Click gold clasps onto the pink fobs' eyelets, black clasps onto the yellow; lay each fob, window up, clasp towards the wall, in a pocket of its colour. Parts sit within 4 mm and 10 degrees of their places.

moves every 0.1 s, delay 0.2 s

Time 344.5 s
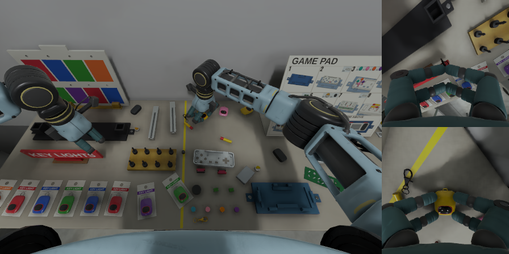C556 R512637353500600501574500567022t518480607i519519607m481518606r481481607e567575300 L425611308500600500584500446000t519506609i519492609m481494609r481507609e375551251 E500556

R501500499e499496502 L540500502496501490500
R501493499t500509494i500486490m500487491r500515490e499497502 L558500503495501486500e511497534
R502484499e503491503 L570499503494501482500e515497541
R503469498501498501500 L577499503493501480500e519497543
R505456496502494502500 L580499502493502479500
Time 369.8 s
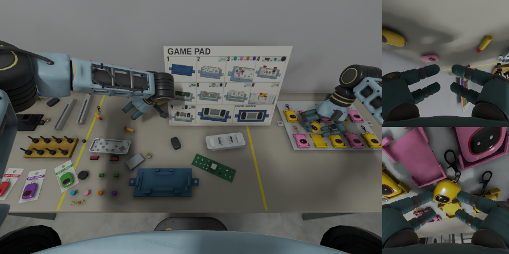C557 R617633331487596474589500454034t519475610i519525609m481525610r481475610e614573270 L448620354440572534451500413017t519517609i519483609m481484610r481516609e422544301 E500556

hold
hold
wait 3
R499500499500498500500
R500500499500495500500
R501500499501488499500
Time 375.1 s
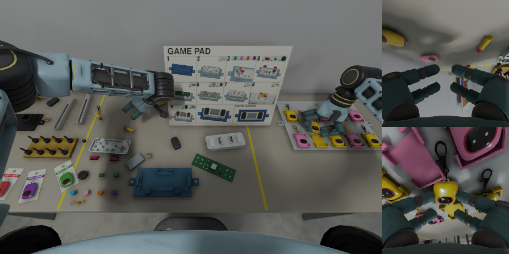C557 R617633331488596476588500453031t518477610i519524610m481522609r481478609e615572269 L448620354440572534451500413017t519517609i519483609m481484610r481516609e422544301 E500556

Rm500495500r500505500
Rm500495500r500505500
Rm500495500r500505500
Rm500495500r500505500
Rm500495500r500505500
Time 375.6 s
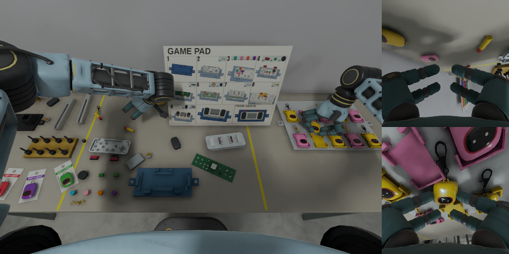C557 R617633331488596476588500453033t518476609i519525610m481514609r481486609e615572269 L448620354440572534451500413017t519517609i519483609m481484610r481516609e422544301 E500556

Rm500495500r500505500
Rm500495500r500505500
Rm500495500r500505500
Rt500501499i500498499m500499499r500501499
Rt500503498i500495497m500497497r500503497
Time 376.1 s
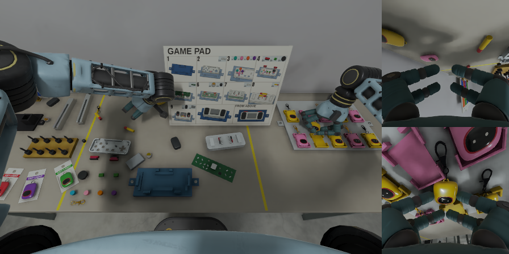C557 R617633331488596476588500453033t518476609i519525610m481508609r481492609e615572269 L448620354440572534451500413017t519517609i519483609m481484610r481516609e422544301 E500556

Ri500495498r500502497
Rt500503499i500495498m500497498r500503498
R499500499m500497498r500503498
R499501499
hold
Rt500502500
hold
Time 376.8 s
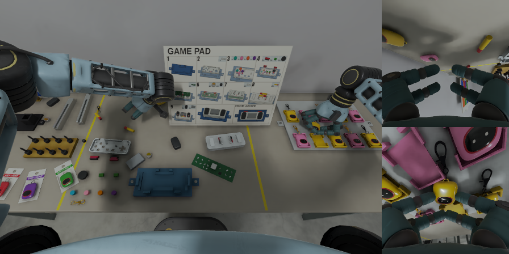C557 R617634331488596476588500453028t518478608i519522608m481506608r481494608e615572269 L448620354440572534451500413017t519517609i519483609m481484610r481516609e422544301 E500556

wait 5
R499499499
R499496499
R499492499
R499489499
R499487499t500502499i500497499m500496498r500504498
R499486499t500502499i500497499m500495498r500505498
R499486499t500504501i500497502m500498501r500502501
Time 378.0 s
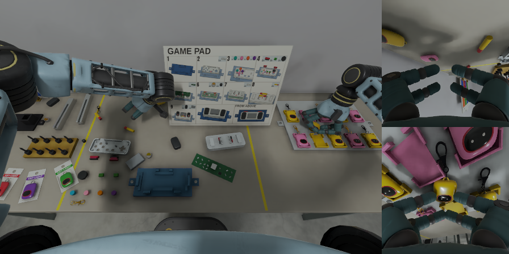C557 R617632331488596476588500453024t518479608i519520607m481506608r481494608e615572268 L448620354440572534451500413017t519517609i519483609m481484610r481516609e422544301 E500556

Ri500497502
Rt500504501i500497502
Rt500504501i500496501
Rt500505500i500495500
R499499499t500505500i500495500
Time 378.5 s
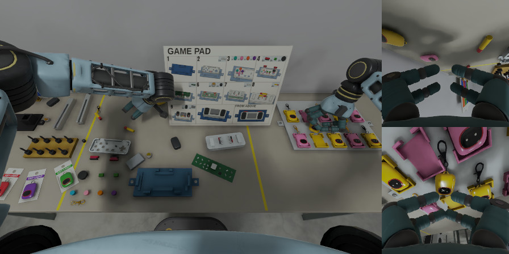C557 R617627331488596476588500453016t518484609i519516609m481506610r481494610e616570268 L448620354440572534451500413017t519517609i519483609m481484610r481516609e422544301 E500556

R499496499t500505500i500495500
R499493499t500505500i500495500
R499492498t500505500i500495500
R499494498t500505500i500495500
Rt500502499i500497498m500495497r500505497
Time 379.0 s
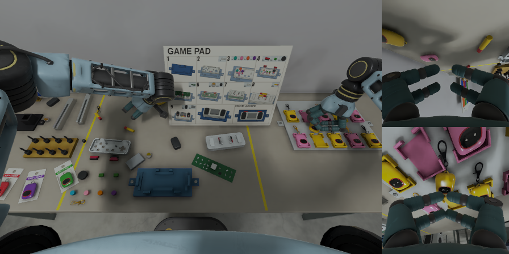C557 R617626331488596476588500453000t518492609i519508609m481506610r481494610e616570268 L448620354440572534451500413017t519517609i519483609m481484610r481516609e422544301 E500556

R500498499t500502498i500496497m500493496r500507496
Rt500501498i500498498m500496497r500504497
hold
hold
Rm500497497r500503497
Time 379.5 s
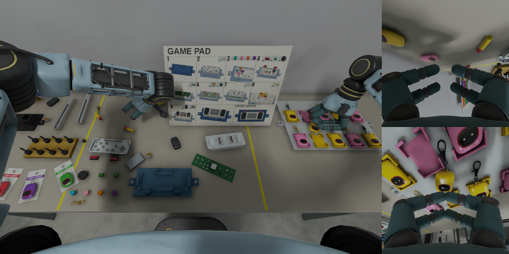C557 R617625331488596476588500453000t518494609i519506609m481506609r481494609e616570268 L448620354440572534451500413017t519517609i519483609m481484610r481516609e422544301 E500556

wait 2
Rt500499500i500500499m500499498r500501498
Rt500492502i500508502m500508501r500492501
Rt500485502i500517502m500519502r500481502
Rt500481502i500520502m500522502r500478502
Ri500515501m500516501r500484501
hold
Ri500503500
Rm500501500r500499500
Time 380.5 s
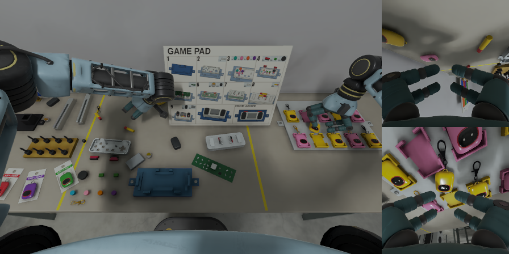C557 R617625331488596476588500453033t518475611i519524611m481525611r481475611e616570268 L448620354440572534451500413017t519517609i519483609m481484610r481516609e422544301 E500556

hold
hold
Rm500499500r500501500
Rm500499500r500501500
Rm500499500r500501500
Rm500501500r500499500
Rm500501500r500499500
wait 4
R499500499
R499502499500501500500
R498506499500502500500
R498509499
R498511499501503500500
R498512499501503500500
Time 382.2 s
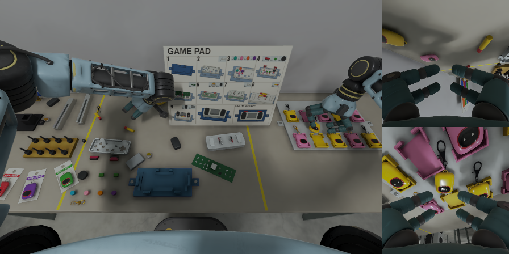C557 R617627331487596476588500452037t518473611i519527611m481527611r481473611e616570268 L448620354440572534451500413017t519517609i519483609m481484610r481516609e422544301 E500556

R498512499501504499500
R498511499501503499500
R499509499
R499506499501502500500
hold
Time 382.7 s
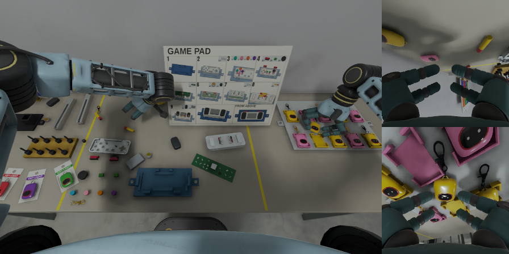C557 R617632331487597477586500448037t518473611i519527611m481527611r481473611e616572268 L448620354440572534451500413017t519517609i519483609m481484610r481516609e422544301 E500556

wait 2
R499502499
R499503499t500503498i500497498m500497498r500503498
R499504499
Rt500503499i500496499
R500504499t500504500i500495500m500497499r500503499
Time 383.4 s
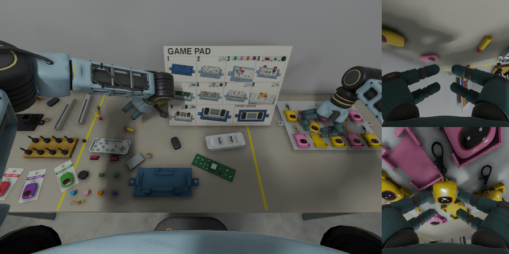C557 R617634332486597479585500447035t518474610i519525610m481526611r481474611e616573268 L448620354440572534451500413017t519517609i519483609m481484610r481516609e422544301 E500556

Rt501500500i500500501m500496499r500504499
R499504498t500499500m500496499r500504499
Ri500501500m500495500r500505500
Rm500495500r500505500
Rm500495500r500505500
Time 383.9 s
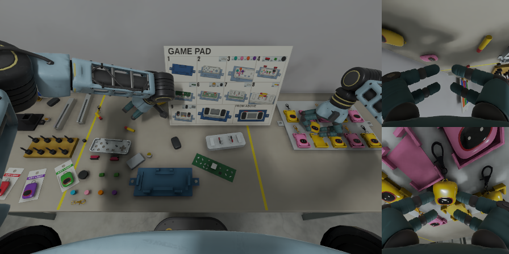C556 R617634332487597479585500447031t519476609i519524608m481521609r481479609e616573268 L448620354440572534451500413017t519517609i519483609m481484610r481516609e422544302 E500556

Rm500495500r500505500
Rm500495500r500505500
Rm500495500r500505500
Rm500495500r500505500
Rm500495500r500505500
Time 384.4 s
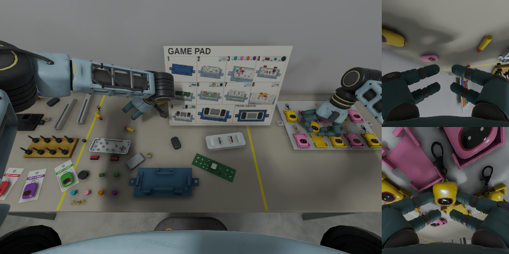C556 R617634332487597479585500447032t518476608i519524608m481514609r481486609e616573268 L448620354440572534451500413017t519517609i519483609m481484610r481516609e422544301 E500556

Rm500495500r500505500
Rm500495500r500505500
Rm500495500r500505500
Rt500503500i500497500m500498498r500502498
Rt500503499i500495499m500498497r500502497
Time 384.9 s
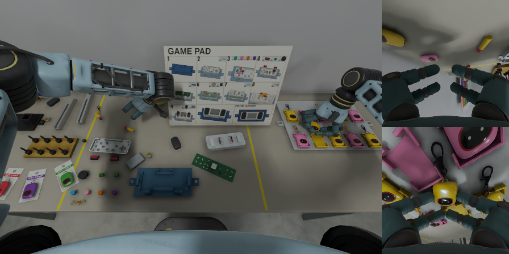C556 R617634332487597479585500447032t518476608i519524608m481507609r481493609e616573268 L448620354440572534451500413017t519517609i519483609m481484610r481516609e422544301 E500556

Rt500504499m500497497r500503497
R500502499
R500501499i500495499
R500500499500500500500
R500499499501500499500
R499498499503500498500
R499497499505500497500
R499495499507500496500
R499494499508500495500
